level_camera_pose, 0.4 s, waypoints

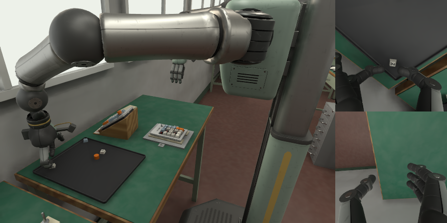R 75 306 1149, 1 100 0, -38 0 -92, 72, tips 0 -45 145, 23 44 147, 0 44 147, -23 44 147. L -386 448 560, -2 100 8, 30 9 -95, 25, tips 0 22 129, 23 -102 129, 0 -20 131, -23 -102 130. Base. Camera 479, 1 41 91, 100 -3 0
R519577537501600500462500408072t500500500i500500500m500500500r500500500 L404612390498600508530509405025t500500500i500500500m500500500r500500500 B500500500

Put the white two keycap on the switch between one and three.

R519577537500600499462499408072i500500499m500500499r500501501 L404614390498600508530508405025t500500501m500501500r500499499
